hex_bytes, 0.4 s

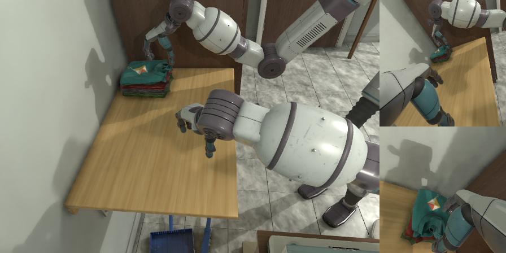R -167 568 953, 0 100 -1, -89 1 45, 87, tips 21 4 153, 30 110 154, 6 113 154. L -17 567 489, -5 100 7, 53 8 -84, 97, tips 21 1 153, 30 -116 155, 6 -116 155. Base. Camera 1491, -5 72 69, 100 7 0

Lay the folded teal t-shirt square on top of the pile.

7F480D7CC7E5813B345C78037FF8018007D98008007BC800800800800800800800300800800800800800800800800800800800800
